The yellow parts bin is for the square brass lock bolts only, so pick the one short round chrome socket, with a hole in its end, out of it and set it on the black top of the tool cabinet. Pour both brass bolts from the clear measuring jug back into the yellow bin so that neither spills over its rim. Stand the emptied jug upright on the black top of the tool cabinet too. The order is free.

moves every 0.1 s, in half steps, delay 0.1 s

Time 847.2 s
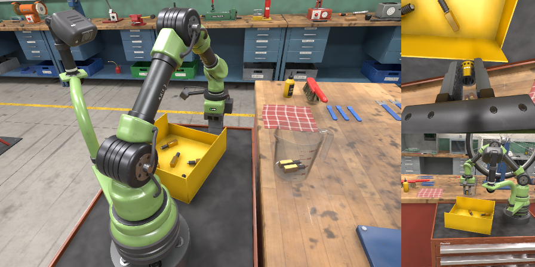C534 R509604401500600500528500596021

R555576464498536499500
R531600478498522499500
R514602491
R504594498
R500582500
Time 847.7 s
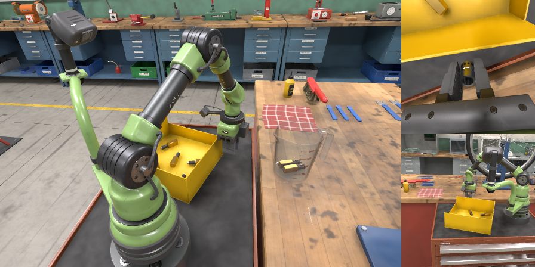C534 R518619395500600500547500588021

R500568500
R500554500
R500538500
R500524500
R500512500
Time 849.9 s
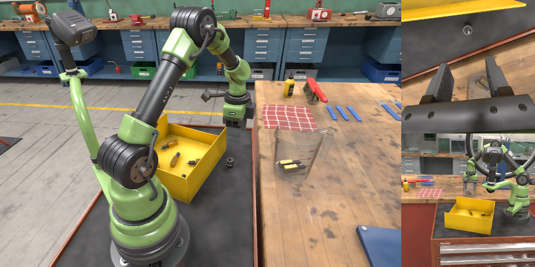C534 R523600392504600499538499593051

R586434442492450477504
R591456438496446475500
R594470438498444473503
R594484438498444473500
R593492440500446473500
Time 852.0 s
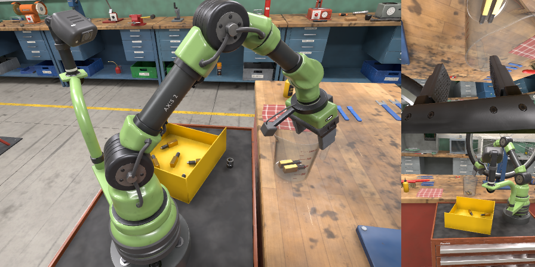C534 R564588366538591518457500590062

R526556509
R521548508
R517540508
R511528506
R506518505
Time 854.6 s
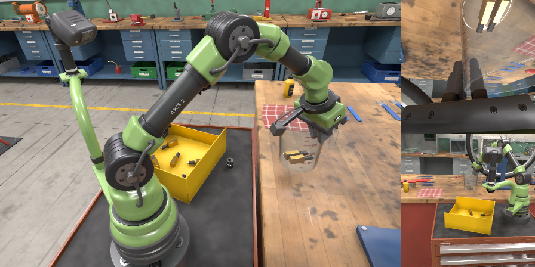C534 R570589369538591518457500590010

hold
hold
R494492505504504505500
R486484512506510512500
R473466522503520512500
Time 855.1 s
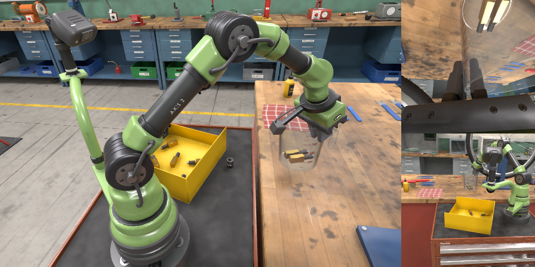C534 R570589369538591518457500590010

R463452530500528510500
R445440536494536508500
R428438539490540510500
R414444538488544513500
R402452537487546518500
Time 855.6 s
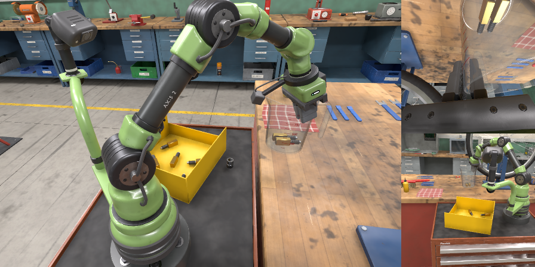C534 R559578376533594507480500598010

R395462534486546522500
R390472533486544525500
R386480532486542525500
R382486534487542528500
R377490538488542529500
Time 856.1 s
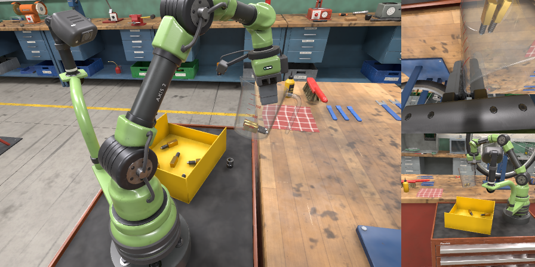C534 R536571382517598487512511599010

R374492541490540533500
R372498541492538534500
R370500543494538535500
R368504546496536535500
R368506546496536535500
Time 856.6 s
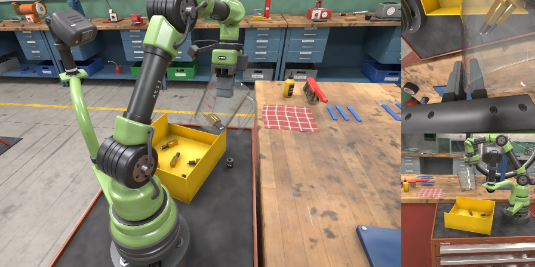C534 R509570391490597479537524590010

R370510547498534536500
R370510547500534537500
R372512547503534540500
R376512545506534539500
R389516542508534543500
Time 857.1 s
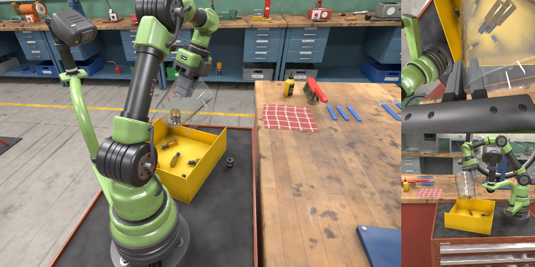C534 R481572400460590484550536578010

R405522536510530547500
R431530528512526551500
R456536519514520555500
R486542509517512558500
R507544500517506558500
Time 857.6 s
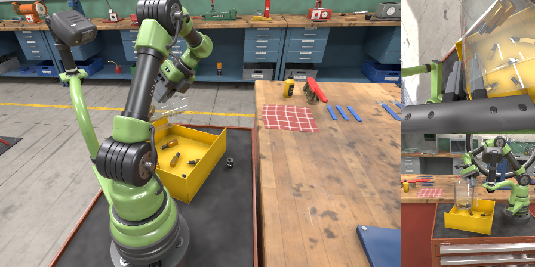C534 R464578406429571499549550571010

R525544494518504556500
R532544491517502550500
R532540491517502548500
R532536491515500544500
R529532492514500541500
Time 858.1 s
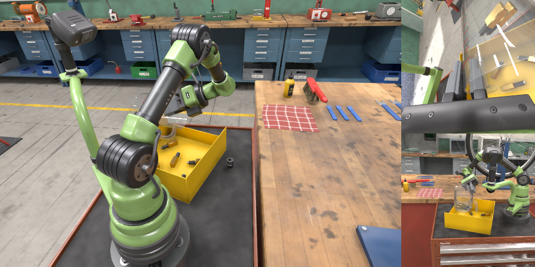C534 R469587405409540507531557576010

R526530492512500537500
R523526492510500533500
R522522494510500530500
R519518494508500526500
R515516496509500522500
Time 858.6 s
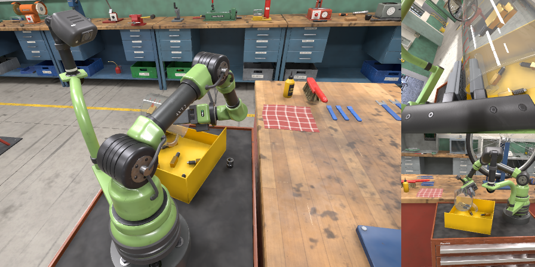C534 R475594404401514509516557581009

R511512496505500516500
R507508498504500511500
R504502498502500507500
hold
hold
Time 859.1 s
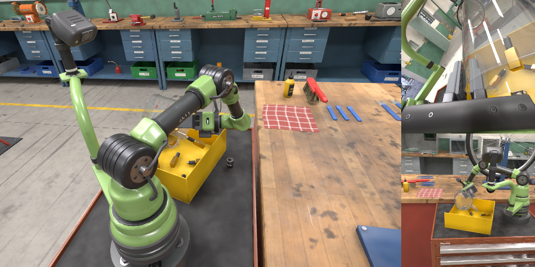C534 R477596403400502510509556583009

R500500500
hold
hold
R494492495506500492500
R488482493509500484500
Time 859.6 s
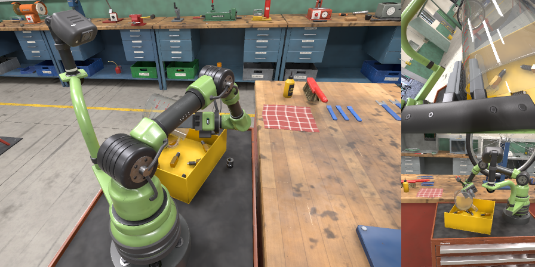C534 R477596403400502510509556583009

R478458496506500472500
R472438501496498462500
R470422503490500450500
R477418498486500442500
R491424488484502438500
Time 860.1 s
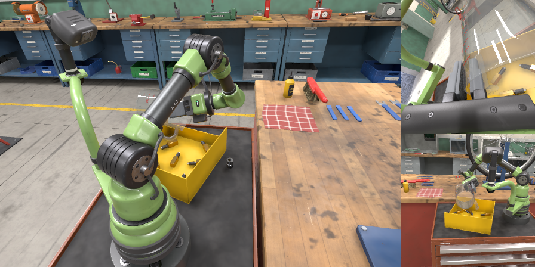C534 R472585402404528509523552583009

R508432476481504436500
R525446466480506433500
R538456456480506433500
R547468450480506433500
R554476445479506432500
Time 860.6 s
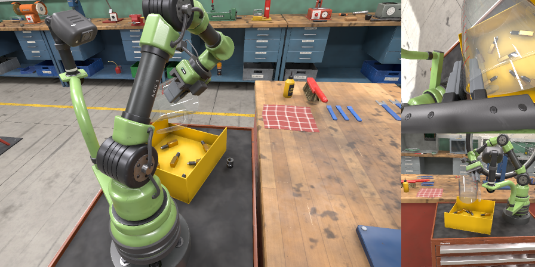C534 R476573396431572504550544575009

R558486439477508430500
R560494433476508432500
R564504425475508434500
R563512420475508434500
R563520412474508435500
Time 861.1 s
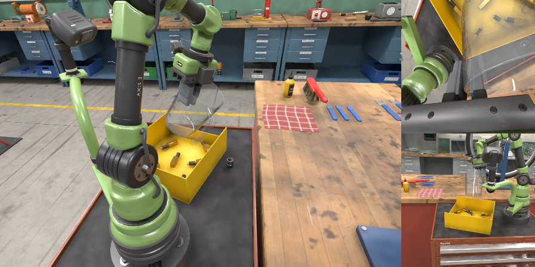C534 R488571382475597493572524565009

R560528407474508438500
R549540404475510444500
R540554407478510449500
R527578428483508462500
R516600452488504476500
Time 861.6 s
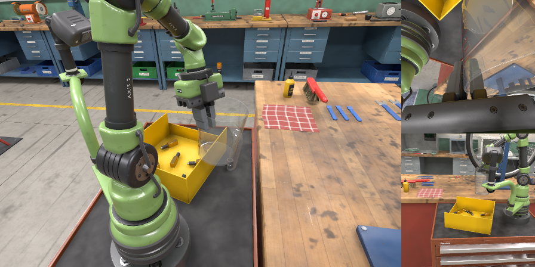C534 R500579363517596477582500557009

R507608478
R500604490
R498586496
R498572499
R498554499
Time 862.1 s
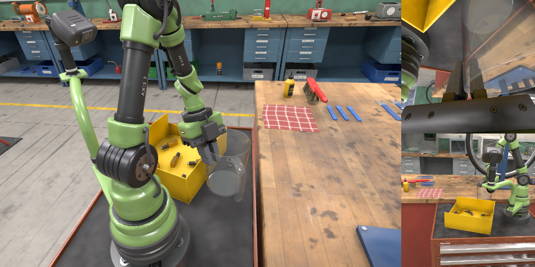C534 R501600359523593472583496556009

R499542502
R500528500
R500520500
hold
hold
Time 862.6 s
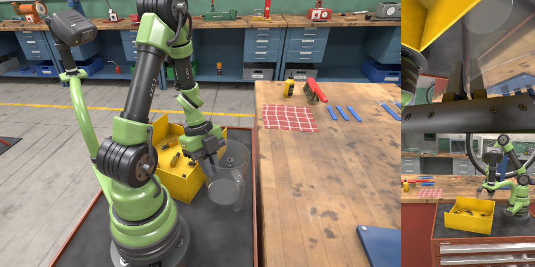C534 R501608359523593473583496556009

hold
hold
R500500500498500499540
R500500500498500499540
R499500502498500499535
hold
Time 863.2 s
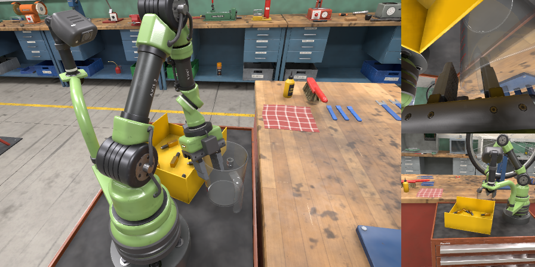C534 R501608358523593472583496556047

R500500500
hold
R500496500500500500505
R500486500
R500470500500500500504
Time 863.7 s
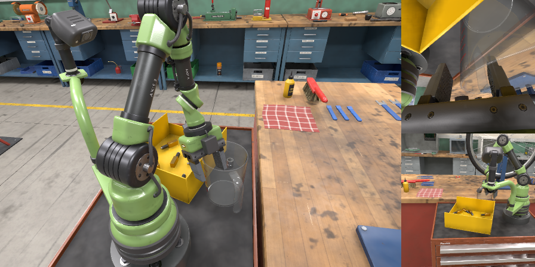C534 R501608359523593472583496556055

R500450500
R500428500500500500504
R500408500
R500396500500500500504
R500390500
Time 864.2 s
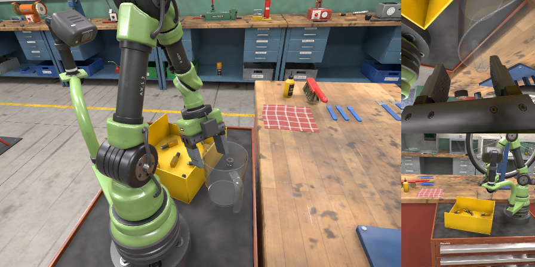C534 R501594359524593472583496556067

R500396500500500500504
R500410500
R498430499500500500505
R501452498
R501470498
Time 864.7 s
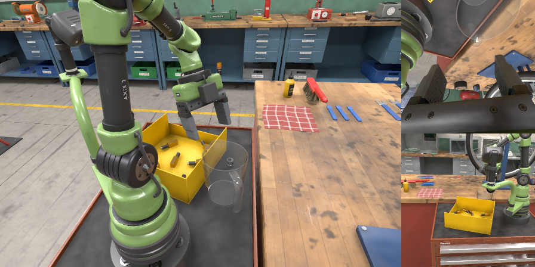C534 R501575359523593473583496556076

hold
hold
hold
hold
hold
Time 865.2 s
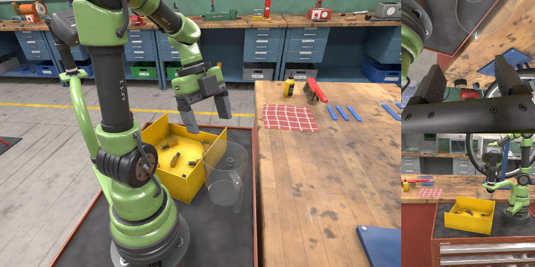C534 R501572358524593472583496556076

hold
hold
hold
hold
hold
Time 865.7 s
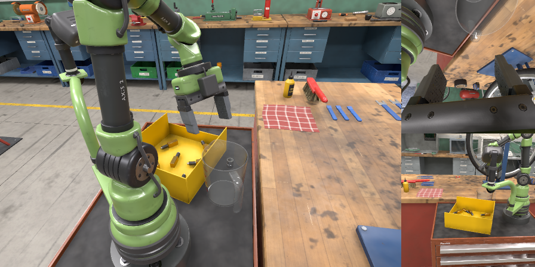C534 R501572358524593472583496556076

done
